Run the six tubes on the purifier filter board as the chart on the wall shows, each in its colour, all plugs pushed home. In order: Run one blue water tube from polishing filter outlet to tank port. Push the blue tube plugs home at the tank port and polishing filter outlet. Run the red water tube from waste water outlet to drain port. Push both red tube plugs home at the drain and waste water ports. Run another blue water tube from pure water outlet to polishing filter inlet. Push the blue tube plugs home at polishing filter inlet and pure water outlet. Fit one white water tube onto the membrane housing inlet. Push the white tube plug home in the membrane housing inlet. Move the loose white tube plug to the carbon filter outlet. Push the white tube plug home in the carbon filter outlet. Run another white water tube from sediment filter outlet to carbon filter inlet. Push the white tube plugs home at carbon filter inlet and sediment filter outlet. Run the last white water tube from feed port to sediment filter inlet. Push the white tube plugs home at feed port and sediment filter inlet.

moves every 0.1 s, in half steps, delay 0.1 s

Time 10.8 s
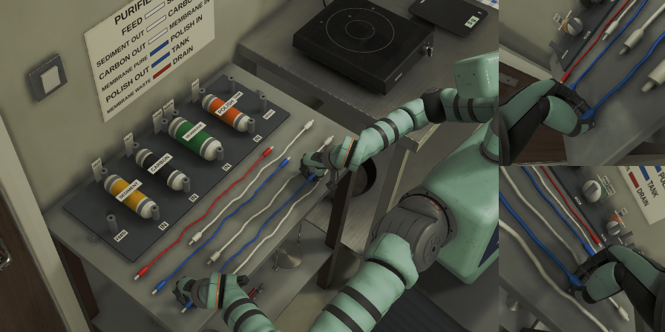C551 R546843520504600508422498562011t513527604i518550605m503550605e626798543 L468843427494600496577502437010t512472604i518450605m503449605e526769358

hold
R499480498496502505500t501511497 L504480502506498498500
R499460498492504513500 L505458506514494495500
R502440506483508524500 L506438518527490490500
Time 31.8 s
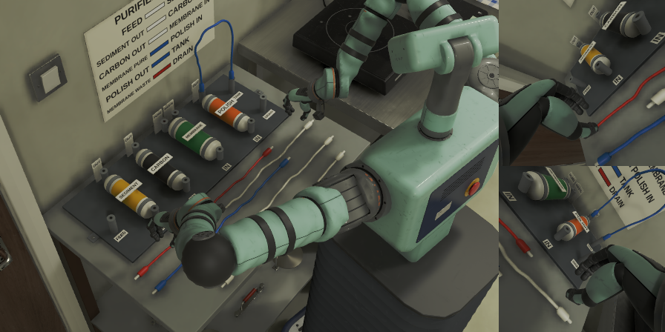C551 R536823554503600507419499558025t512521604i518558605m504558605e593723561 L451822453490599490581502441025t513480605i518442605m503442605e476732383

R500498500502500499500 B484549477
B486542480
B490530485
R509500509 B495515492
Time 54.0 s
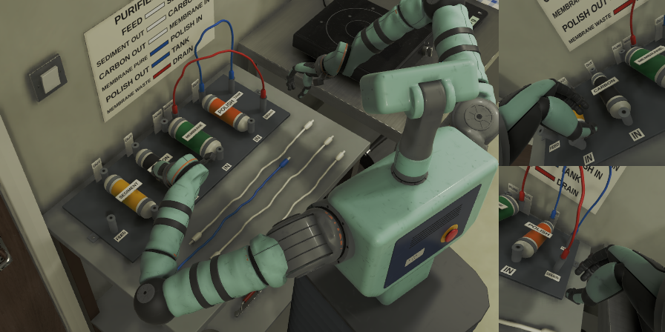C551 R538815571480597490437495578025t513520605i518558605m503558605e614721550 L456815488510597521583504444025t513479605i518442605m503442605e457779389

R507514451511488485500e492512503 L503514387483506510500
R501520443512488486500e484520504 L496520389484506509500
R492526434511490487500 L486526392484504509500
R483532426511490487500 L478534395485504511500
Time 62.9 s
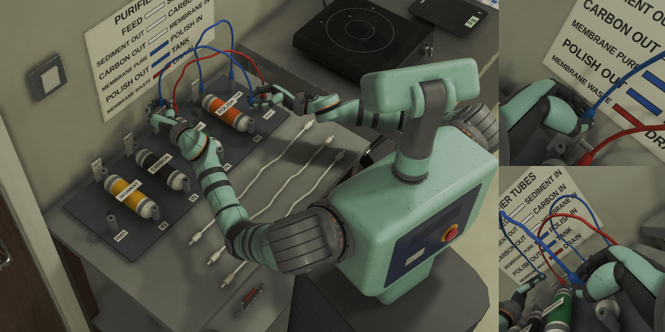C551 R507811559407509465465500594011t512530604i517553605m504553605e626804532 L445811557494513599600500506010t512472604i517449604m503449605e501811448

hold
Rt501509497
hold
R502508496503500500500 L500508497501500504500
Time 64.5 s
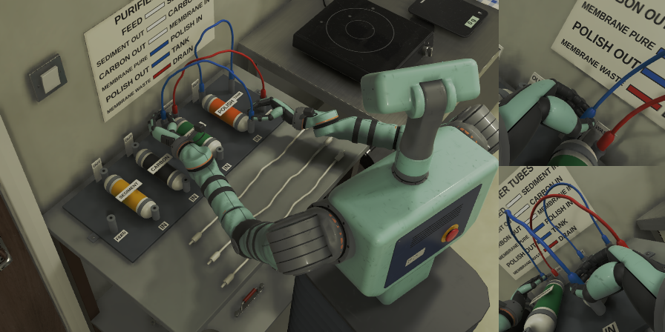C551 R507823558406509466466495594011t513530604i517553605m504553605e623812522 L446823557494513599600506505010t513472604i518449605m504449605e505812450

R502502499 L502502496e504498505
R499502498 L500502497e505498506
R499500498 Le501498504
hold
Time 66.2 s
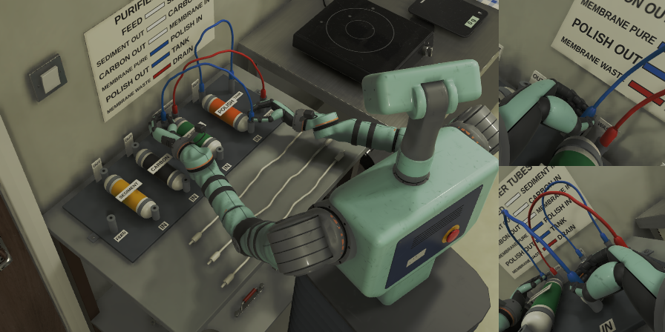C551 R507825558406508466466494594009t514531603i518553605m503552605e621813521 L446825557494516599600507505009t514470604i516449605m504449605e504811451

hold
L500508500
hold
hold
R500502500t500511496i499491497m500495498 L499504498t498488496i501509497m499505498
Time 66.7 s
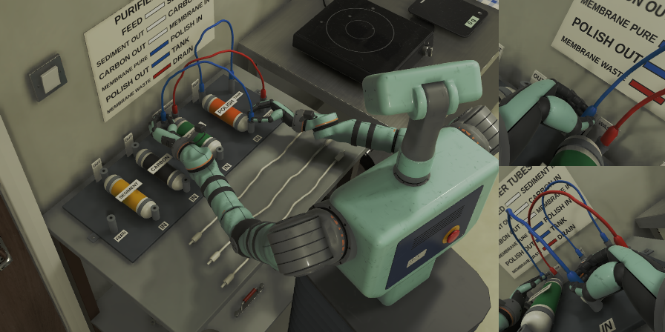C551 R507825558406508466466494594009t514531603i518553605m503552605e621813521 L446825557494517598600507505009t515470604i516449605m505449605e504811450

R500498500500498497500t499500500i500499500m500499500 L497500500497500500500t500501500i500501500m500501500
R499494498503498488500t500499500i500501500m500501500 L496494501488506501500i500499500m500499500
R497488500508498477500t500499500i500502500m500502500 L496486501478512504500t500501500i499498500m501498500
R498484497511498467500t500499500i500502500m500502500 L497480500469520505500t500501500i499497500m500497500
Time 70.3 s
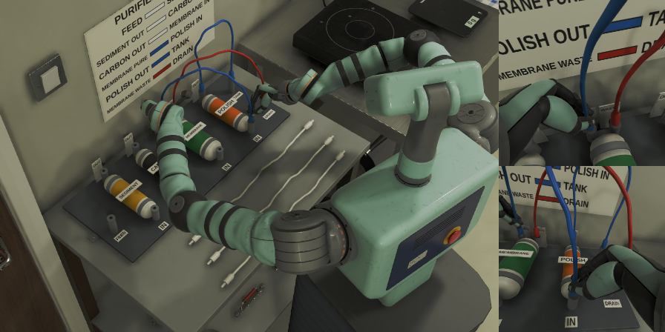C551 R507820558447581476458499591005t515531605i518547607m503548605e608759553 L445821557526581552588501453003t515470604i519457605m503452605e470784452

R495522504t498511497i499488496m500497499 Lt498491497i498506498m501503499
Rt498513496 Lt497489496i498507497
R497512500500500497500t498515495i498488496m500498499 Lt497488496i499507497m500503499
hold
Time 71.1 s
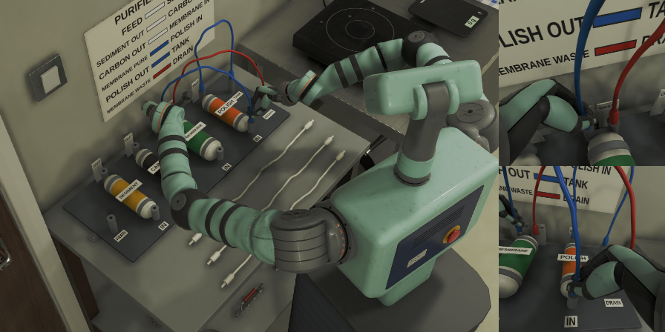C551 R507822559448582476458500591006t516529605i518546607m503548605e608759553 L445822558526582551588501453002t517470604i518458605m503452604e471784452

R502486496t501498500i501501500 L500498497t500502500i500498500m500498500
Rt501497500i500502500m500502500 L499496496t500502500i500497500m500497500
Rt500497500i500503500m500503500 L501488492t499501500i500497500m500495501
Rt499495500i500507500m500506500 L502480489
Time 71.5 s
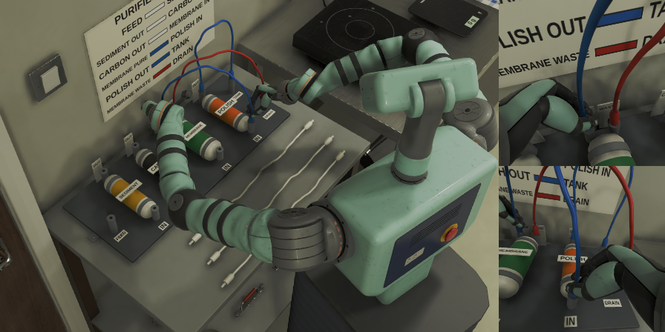C551 R507820559448582476458500591010t517526605i519548607m503550605e609758553 L445822558526582551588501453008t518473605i518455605m504450604e470785451

Rt498492500i500512499m500510500 L500480490t497504499i499491500m500496500
Rt497495499i499510499m500507500 L501486492i499491500m500498500
Ri499506499 Lt497502500m500498501
Rt498500500 Li500497500
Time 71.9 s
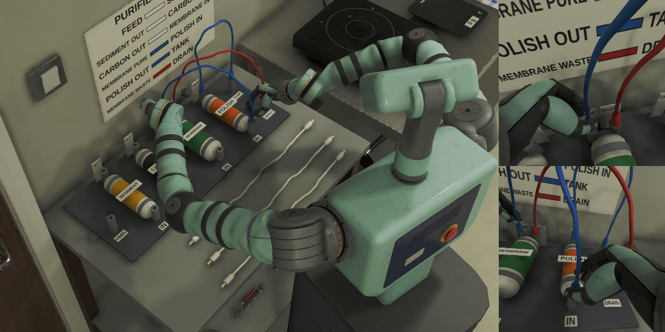C551 R507820558448582476458500591025t514520604i518558606m503558605e609757553 L445819556527582551588500453017t515476604i517446605m504446605e469784449

Lt498498501i501502501m500501501
L502496499t499495500i501504500m500505500
Lt499494500i500505500
Ri500499500 Lt499494500i500506500m500506500
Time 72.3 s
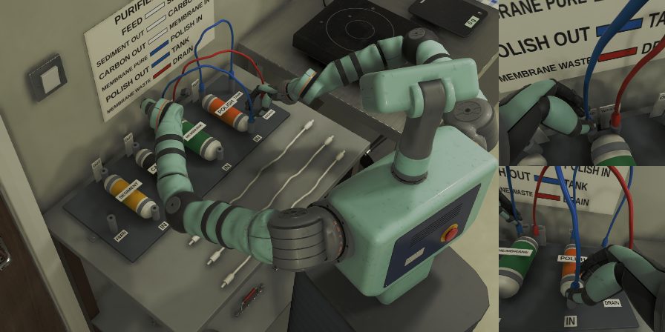C551 R507820559448582476458500591025t513520605i518558605m503558605e609757553 L445819557527582551588500453011t513473605i518449605m504449605e469784450

Lt500495500i500505500m500505500
Lt500495500i500505500m500505500
Lt500500499i500506500
Li500506499m500501499
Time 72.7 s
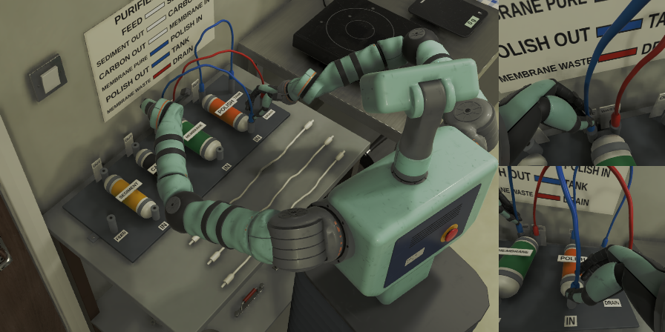C551 R507820558448582476458500591025t513520605i518558605m503558605e609757553 L445819556527582551588500453004t513470605i518454606m503453606e469784450

Lt500500499i500507498
Lt500492498m500503498
L502498496t500490498i499505498m500504499
L502502496
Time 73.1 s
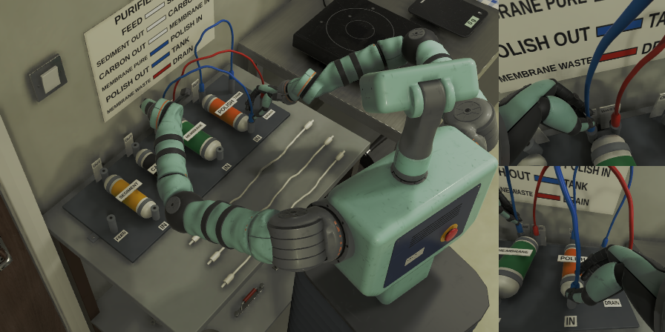C551 R507820559448582476458500591025t513520605i518558605m503558605e609757553 L445819556527582551588500453003t513470605i518457606m503453605e469784449

L502506499
L503510500
L503512500
L498512501
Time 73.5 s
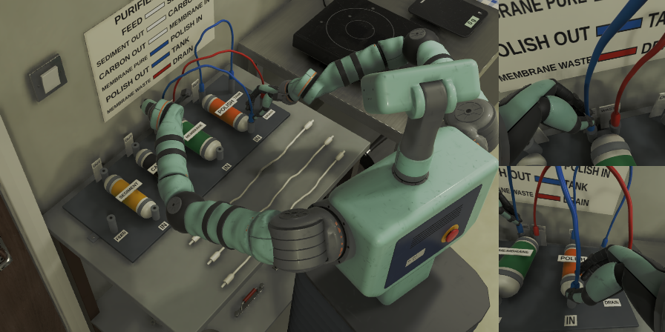C551 R507820558448582476458500591025t513520605i518558605m503558605e608757553 L445819556526582551588501453002t514470605i518456606m503453606e469784450

L497514500t500491497
L498514497t500492497
L500516493
L504516495t500490497i499507498
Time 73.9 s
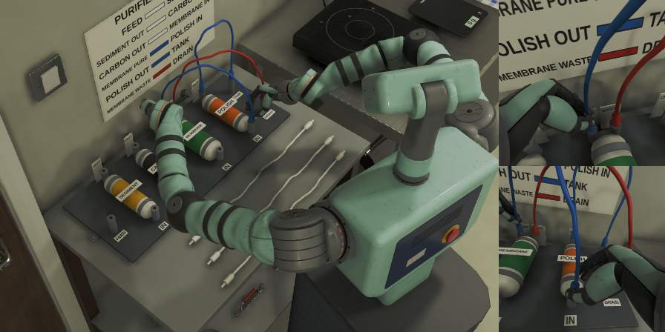C551 R507820558448582476458500591025t513520605i518558605m503558605e608758553 L445820556527582551588501453002t514470604i518457606m503453606e469784450

L504518499t500488496i499507497m501505497
L503520500
L500522500t500487496i499509496m500506497
L499522498
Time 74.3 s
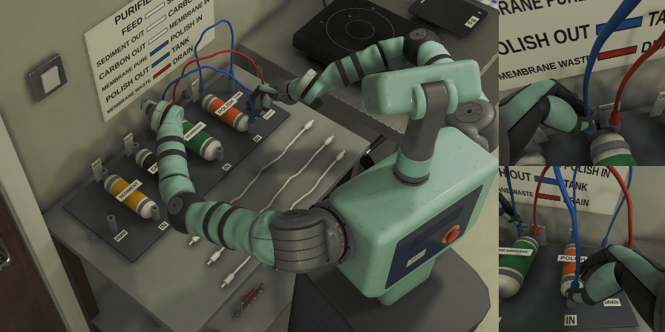C551 R507820558448582476458500591025t513520605i518558605m503558605e608758553 L445820556526581552588501453003t514470604i518456606m504452606e469785450

L499524498t500485495i499510496m500507497
hold
Lt500483494i499512495m501507497
hold
Lt500481493i498513495m501508497
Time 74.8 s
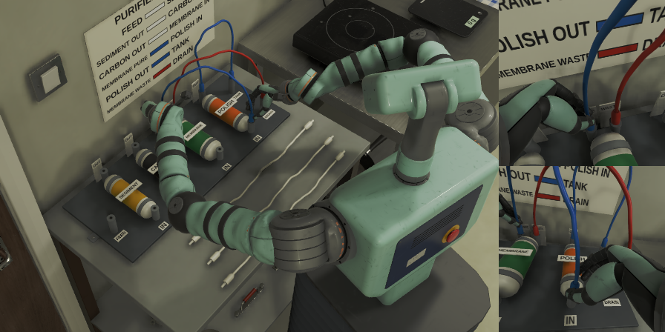C551 R507820558448582476458500591025t513520605i518558605m503558605e608758553 L445821556526582552588501453002t515469604i519456606m503453606e470785450

hold
Lt500480492i498515494m501509496
R498500501 Lt501483493i500513494m500508496
Re494494499 Lt500488496i501509496m500506497
Lt500492498i501506498m500504498
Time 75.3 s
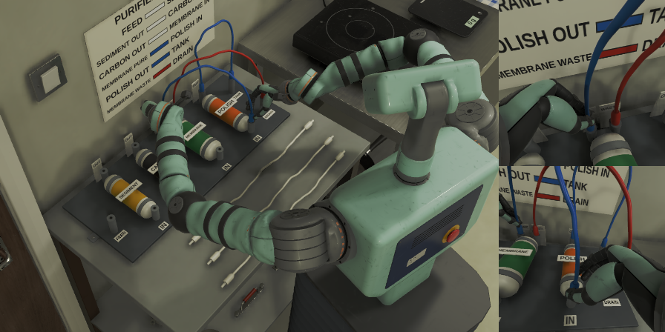C551 R507821559448582476458500591025t513520605i518558605m503558605e608757553 L445821557526581552588501453002t513469604i515456606m503453606e470785450

R497498500
hold
R497498500 Lt499490497i499507497m500505498
L502514499t498492497i499506497m500504498
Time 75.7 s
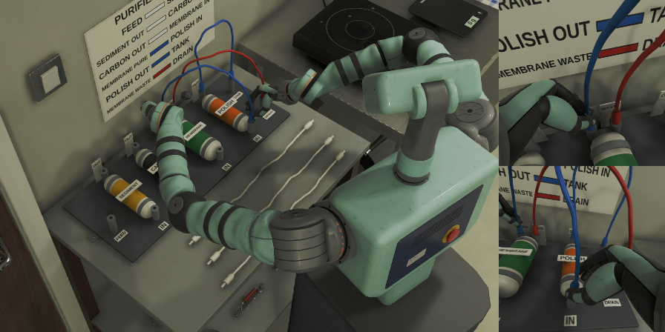C551 R507821559448582476458500591025t513520605i518558605m503558605e608757553 L445821556527581552588501453003t515470605i518456606m503453606e470785450

L502508499t498499499i499498499m500498499
L502502499t498507500i500489500m500492500
L502496499t498510500i500487500m500490500
R508490501 L499486491t498510500i500487500m500491500
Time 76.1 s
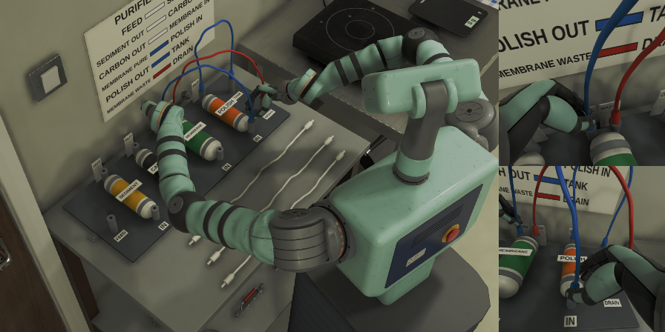C551 R507821559448582476458500591025t513520605i518558605m503558605e608757553 L445821557527582551588500453011t514473605i518450606m503449605e470785450

R525480507 L493476473i500494500
R543472511503498498500 L495470445497500502500t499502500
R554470510507494493500 L508468413492502506500
R551476505511490487500 L526474395487506509500t500499500e460504410
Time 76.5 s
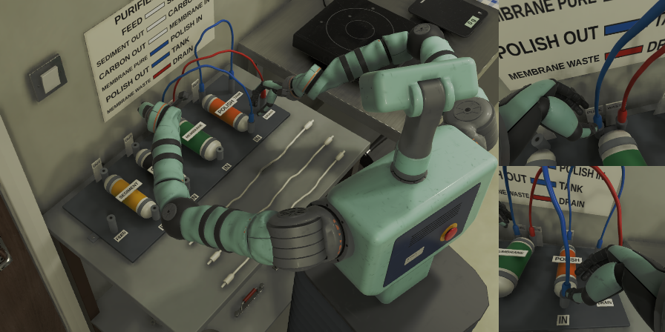C551 R513817561449583477457499590025t513520605i518558605m503558605e615751554 L444817548525583549588501453026t513480604i518442606m503442605e464786439

R542484500513488483500 L539484390483508510500
R535492494513486481500 L548494392481506511500
R531496492513486481500 L552496394479506512500
R531498492514486482500e493466497 L553496395478508514500
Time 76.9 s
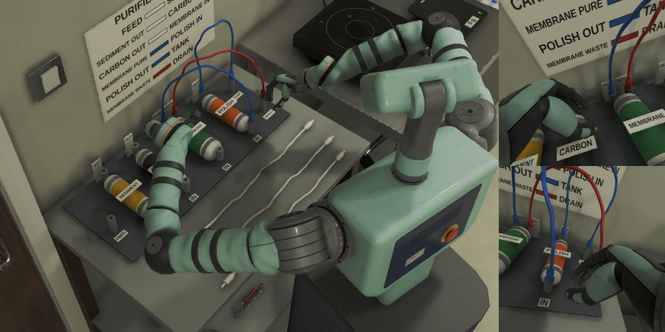C551 R522814561462591481448496585025t513520605i518558605m503558605e619744555 L452814524519591538586503450025t513479604i518442606m503442605e458786420

R533498494516486481500e496470498 L554498394478508514500
R533498494515486479500e500474497 L553502393477508512500
R534502495515486479500e500478497 L552506394477508512500
R538512502518484480500e503482498 L546512393478508514500
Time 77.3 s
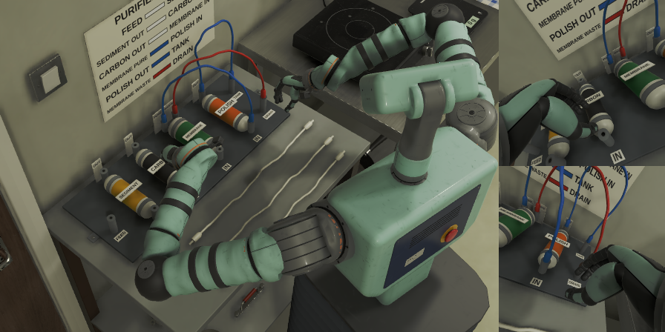C551 R530814560478597489439495579025t513521605i518558605m503558605e619737554 L463814501511597522583504444025t513479604i518442606m503442605e456782405

R547526510516484478500 L538526391476508515500
R556538523518484477500 L524538399474508516500
R567556538518484477500 L506558409474508516500
R563558543515486479500 L495560427478506514500
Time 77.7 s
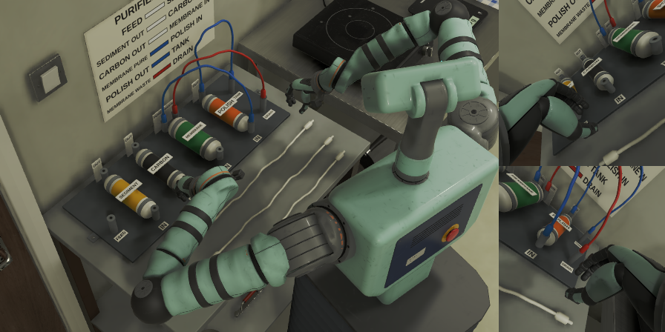C551 R541822564495600500428496570025t513521605i518558605m503558605e623738554 L469822478499600506579504439025t513479604i518442606m503442605e457780391

R549548537511490485500 L490548448483504510500
R531528522509494491500 L492530469487504507500
R515510507 L498512487
hold
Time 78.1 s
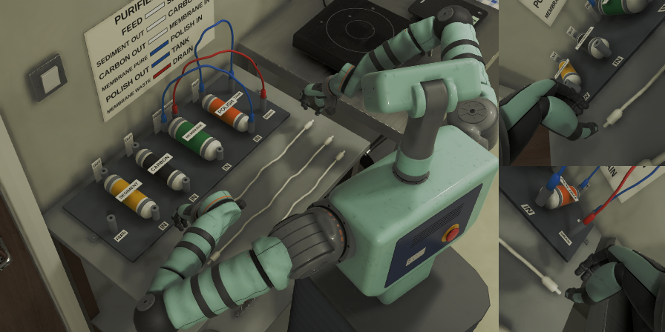C551 R551831572504600508424498565025t513521605i518558605m503558605e625742554 L467831468493600494577502436025t513479604i518442606m503442605e459780386

hold
L502496499
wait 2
L503496500
R503496498
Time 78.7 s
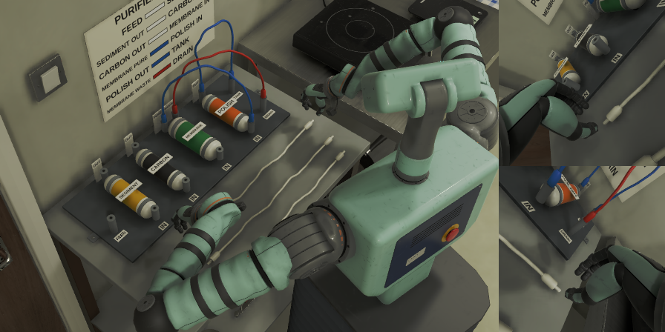C551 R551831572504600508424498565025t513521605i518558605m503558605e625742554 L467831468493600494577502436025t513479604i518442606m503442605e459780386

hold
hold
hold
R493520487500498500500t499502499 L513520511500498500500t500499500i500502500e501524519
R487542475500496500500t500507498i500497499m501499500e475534503 L520542520t500494499i500505499m500502500
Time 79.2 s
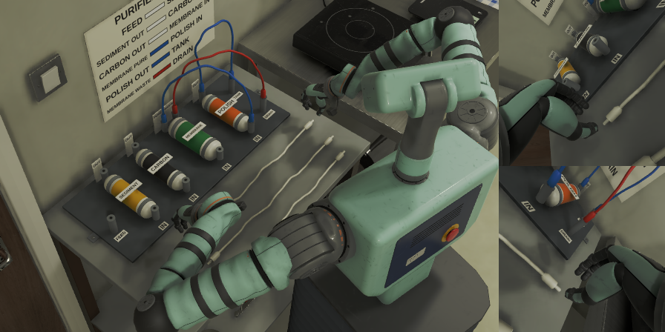C551 R551832571504600508424498564025t513521605i518558605m503558605e624743554 L467832468493600494577502436025t513479604i518442606m503442605e459782388

R486546478t499502500i500498500 L517544520500498500500t500499500i500502500m500501500
R489536485500498500500t500502500i500499500m501500500 L513536515t500495499i500504499m500502499
R497530490t500504499i500497500m500499500 L509530506t500500501i500499500m500502500
R502520496t500499500i500499500 L504520499t500498500i500502500m500501500
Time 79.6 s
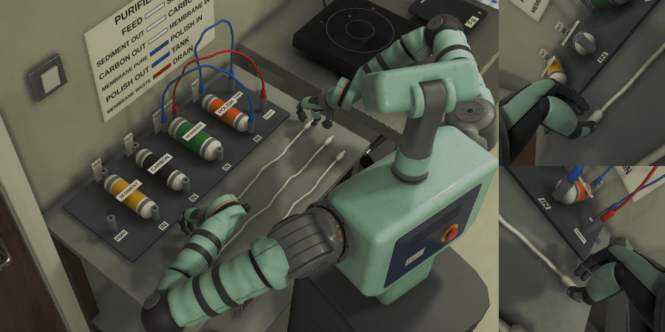C551 R548842567505600508422499563020t513524604i518556605m504558605e620750555 L470842472493600494578502437018t513476604i518446605m503443605e462789392

R502508499t500501500i500499500 L503508498t501494499i499504499m500502500
Rt500505499i500497499m500498500 Lt500501500i500499500m500501500
Rt501510497i500494498m500497499
Rt501510497 Li500498501m500502501
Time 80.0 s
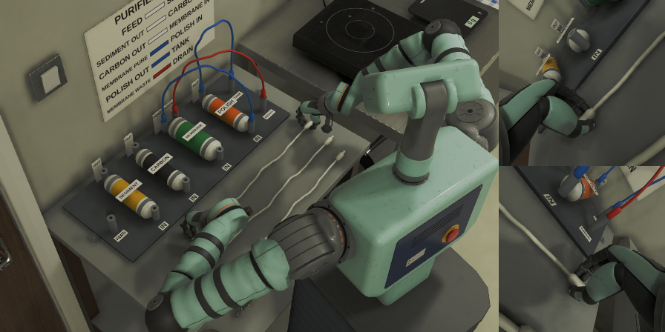C551 R548843567504600508422498563015t513527604i518553605m504556605e620751554 L471843472493600494578502437015t513474604i518447605m503445605e462790392

R502500499i500494499 Li500499500m500504500
Rm500498500 L500500497i500499500m500505500
Lm500506499
Lm500505500
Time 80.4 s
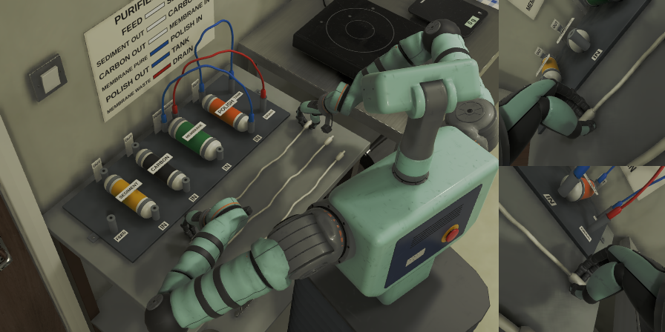C551 R548843567504600508422498563012t513529603i518552605m504555604e620751554 L471843472493600494578502437015t513475604i518445605m503449605e462790392

Rt501508498i499494498 Lt500499500m501500500
Lt501494499i500503499m500501499
Lt501490497i500506498m500502498
Lt501489497i500507498m500504498
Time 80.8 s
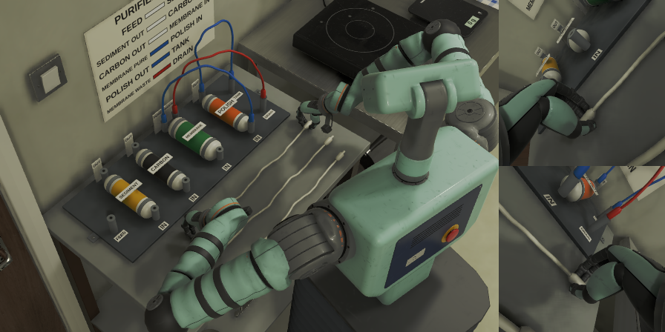C551 R548843567504600508422498563011t513530603i517553605m504554605e620751555 L471843472493600494578502437014t513474604i518446604m503450605e462790392

hold
Lm501505498
Ri500493498m500497499
Lm500505498
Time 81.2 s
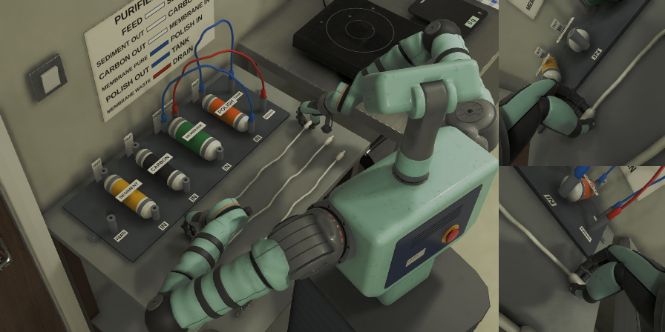C551 R548843567504600508422498563011t513530603i517553605m504554605e620751555 L471844472493600494578502437011t513473604i518448604m504450605e462790392

R502498499498500501500 L502496499502500499500
R500480497496502505500 L503480500506498498500
R498460494493504510500 L501460504512494496500
R499440491484506522500 L494440509526490491500
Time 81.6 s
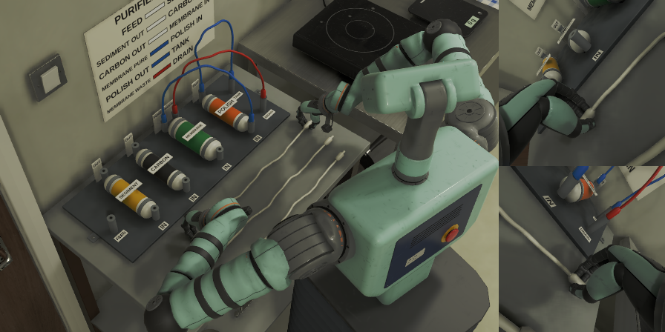C551 R547841567501600506423497564011t513529603i518552605m504554604e623749555 L471841473494600497578503438011t513472604i518448604m503450605e461789390

R499428488475510533500e556472496 L485428513541484488500
R499434488471512538500e561486493 L476432515545482487500
R497444490470512541500e562506490 L469444515546482484500
R496452488470512541500 L464452519546484484500
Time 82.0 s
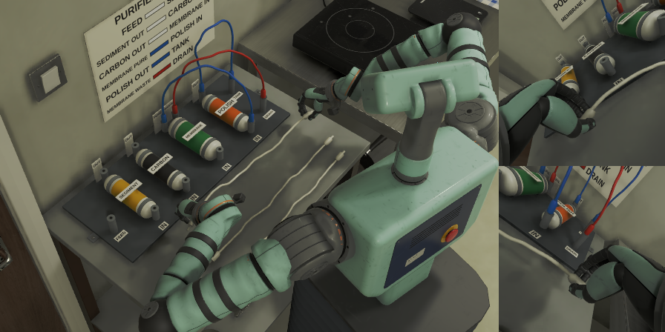C551 R546827564477597489430491570011t513529603i518552605m504554604e636746553 L467827477503597526586511450011t513472604i518448604m503450605e460781382

R494458485469512539500 L464458521547482486500e506486471
R490462483471512538500 L462460525547482486500e512504479
R487464482472512540500 L459464529547482486500e518524487
R485468479470514541500 L459468535547482486500e520538498
